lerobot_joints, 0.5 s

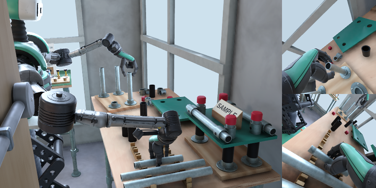R joints 63 68 -70 69 120 -79 -96, 462 -403 33, 0 0 -100, 3 100 0, 18, tips 16 31 124, 22 64 125, 4 64 126, -12 65 121, -27 62 110. L joints 60 58 -44 110 55 -82 39, 534 248 198, -1 0 -100, -100 4 1, 31, tips 15 -24 124, 24 -70 125, 6 -70 125, -10 -40 66, -22 -39 60. Torso joints 293. Base. Camera 183 -1182 566, 27 91 -32, 96 -29 -3
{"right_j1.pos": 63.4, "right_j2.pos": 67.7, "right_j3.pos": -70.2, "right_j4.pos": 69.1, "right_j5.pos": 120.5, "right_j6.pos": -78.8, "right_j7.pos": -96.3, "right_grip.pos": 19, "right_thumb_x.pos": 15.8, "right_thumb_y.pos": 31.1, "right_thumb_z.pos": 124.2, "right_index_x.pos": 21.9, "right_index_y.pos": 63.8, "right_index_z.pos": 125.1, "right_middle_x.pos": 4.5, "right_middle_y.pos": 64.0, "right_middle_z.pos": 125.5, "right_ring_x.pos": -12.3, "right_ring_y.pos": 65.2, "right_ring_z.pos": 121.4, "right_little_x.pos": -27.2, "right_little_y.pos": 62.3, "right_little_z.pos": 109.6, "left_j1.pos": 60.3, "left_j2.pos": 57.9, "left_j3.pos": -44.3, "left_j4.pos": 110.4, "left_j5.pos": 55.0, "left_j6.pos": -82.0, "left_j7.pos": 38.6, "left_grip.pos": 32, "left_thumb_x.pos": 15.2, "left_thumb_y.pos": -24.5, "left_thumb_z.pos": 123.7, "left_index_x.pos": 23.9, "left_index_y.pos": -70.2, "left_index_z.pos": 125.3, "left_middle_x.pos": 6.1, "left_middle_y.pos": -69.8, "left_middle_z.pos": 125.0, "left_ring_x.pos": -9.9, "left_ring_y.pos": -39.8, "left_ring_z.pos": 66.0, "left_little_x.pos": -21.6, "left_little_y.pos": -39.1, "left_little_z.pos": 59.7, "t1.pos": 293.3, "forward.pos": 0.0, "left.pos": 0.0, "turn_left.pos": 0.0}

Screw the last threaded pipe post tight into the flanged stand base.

{"right_j1.pos": 63.5, "right_j2.pos": 68.1, "right_j3.pos": -70.1, "right_j4.pos": 69.6, "right_j5.pos": 120.6, "right_j6.pos": -78.8, "right_j7.pos": -95.8, "right_grip.pos": 3, "right_thumb_x.pos": 17.0, "right_thumb_y.pos": 57.3, "right_thumb_z.pos": 114.1, "right_index_x.pos": 20.8, "right_index_y.pos": 49.4, "right_index_z.pos": 120.2, "right_middle_x.pos": 4.7, "right_middle_y.pos": 55.6, "right_middle_z.pos": 122.4, "right_ring_x.pos": -11.7, "right_ring_y.pos": 60.8, "right_ring_z.pos": 120.7, "right_little_x.pos": -26.5, "right_little_y.pos": 59.3, "right_little_z.pos": 109.1, "left_j1.pos": 65.1, "left_j2.pos": 50.5, "left_j3.pos": -49.5, "left_j4.pos": 110.2, "left_j5.pos": 41.2, "left_j6.pos": -100.6, "left_j7.pos": 67.5, "left_grip.pos": 6, "left_thumb_x.pos": 16.3, "left_thumb_y.pos": -37.6, "left_thumb_z.pos": 121.5, "left_index_x.pos": 23.0, "left_index_y.pos": -59.7, "left_index_z.pos": 123.6, "left_middle_x.pos": 6.1, "left_middle_y.pos": -61.0, "left_middle_z.pos": 123.6, "left_ring_x.pos": -9.9, "left_ring_y.pos": -40.8, "left_ring_z.pos": 64.0, "left_little_x.pos": -20.6, "left_little_y.pos": -39.1, "left_little_z.pos": 57.7, "t1.pos": 292.3, "forward.pos": -0.1, "left.pos": 0.0, "turn_left.pos": 0.0}
